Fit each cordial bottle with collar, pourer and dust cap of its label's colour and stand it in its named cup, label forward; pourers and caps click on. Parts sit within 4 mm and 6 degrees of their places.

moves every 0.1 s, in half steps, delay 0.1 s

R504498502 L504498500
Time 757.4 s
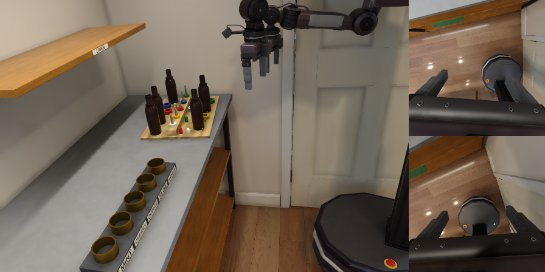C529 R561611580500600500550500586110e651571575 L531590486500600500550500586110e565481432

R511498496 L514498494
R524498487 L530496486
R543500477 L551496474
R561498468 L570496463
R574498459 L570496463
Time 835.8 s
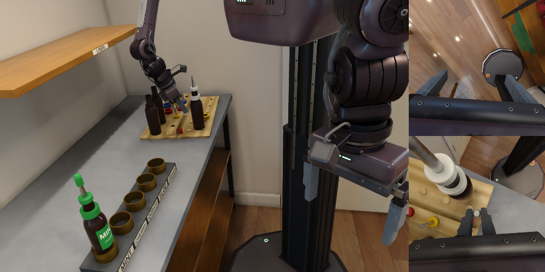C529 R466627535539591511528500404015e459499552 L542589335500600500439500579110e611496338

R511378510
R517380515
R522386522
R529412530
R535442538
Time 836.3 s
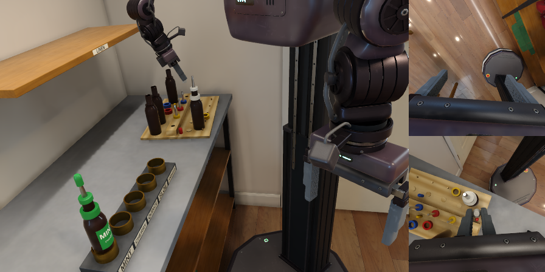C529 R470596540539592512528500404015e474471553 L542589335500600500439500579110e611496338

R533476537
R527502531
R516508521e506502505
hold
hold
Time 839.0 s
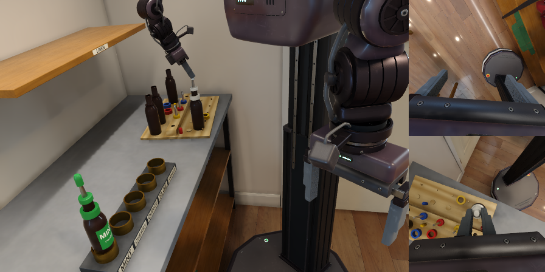C529 R477599547539591511528500404015e478468553 L542589335500600500439500579110e611495338

hold
hold
hold
hold
hold
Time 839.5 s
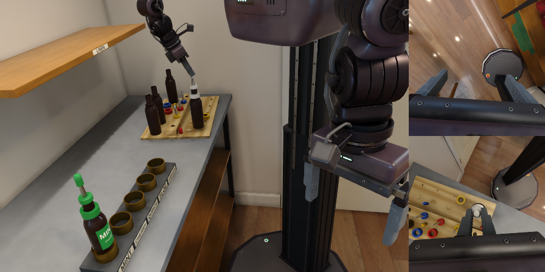C529 R477597546539591511528500404015e479466553 L542589335500600500439500579110e611495338

hold
R504502502501500498500
R504508502502500496500
R502510501502500496500
R499508502501500498535
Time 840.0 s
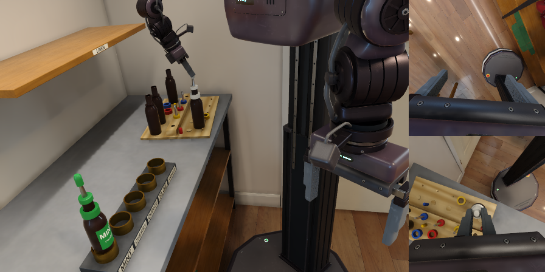C529 R477598547541591512528500404015e477468553 L542589335500600500439500579110e611495338

R502504501
hold
R502502501
hold
hold
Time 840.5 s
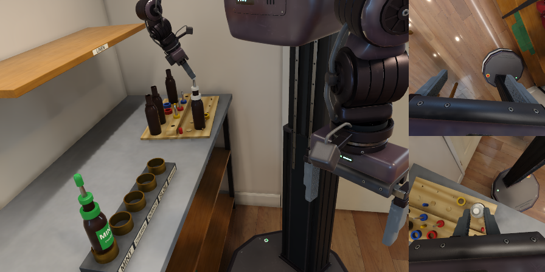C529 R477599547541590512528500404032e476469553 L542589335500600500439500579110e611495338

hold
hold
hold
hold
R504510500497500510500
R504526500495500520500
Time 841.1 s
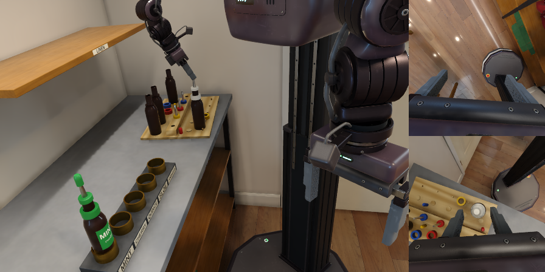C529 R477600547540591512528500404050e476469553 L542589335500600500439500579110e611495338

R505544503492500525500
R505556503492500525500
R504550500494500517500
R502536501
R499518502e496518507
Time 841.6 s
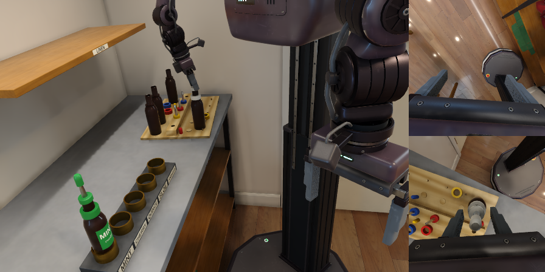C529 R478612547523597506528499404050e477471555 L542589335500600500439500579110e611495338

R502506501
hold
R504498502502500501460
R504498502502500501460
R502498501500500500460
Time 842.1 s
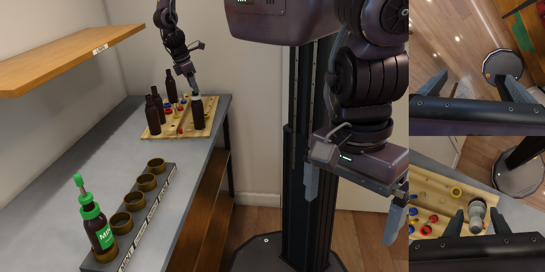C529 R478614547523597507528500404050e476474556 L542589335500600500439500579110e611495338

hold
R502500501500500500460
hold
hold
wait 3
R502484501
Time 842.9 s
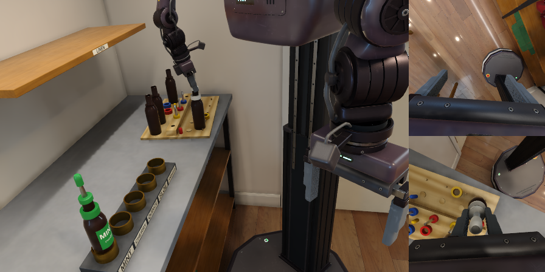C529 R478613547523597507528500404029e476473556 L542589335500600500439500579110e611495338

R499464497500504500500
R495444484500514500500
R489432468500528500500
R481438444500548500500
R472450426500562500500
